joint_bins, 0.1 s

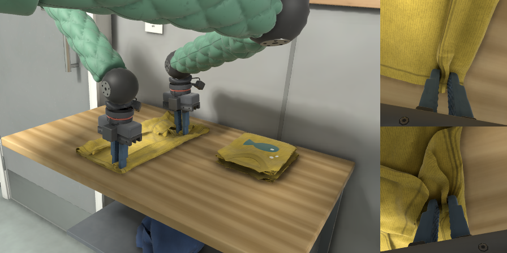R joints 83 23 -108 80 83 -73 60, 855 -60 849, 0 -10 -99, 1 -99 10, 15. L joints 93 15 -126 111 78 -60 99, 584 -50 839, 0 5 -100, 1 -100 -5, 13. Torso joints 782. Base. Camera -13 -658 1283, 78 51 -37, 56 -82 5

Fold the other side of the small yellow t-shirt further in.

128 128 128 128 128 128 128 27 128 128 128 128 128 128 128 24 128 128 128 128
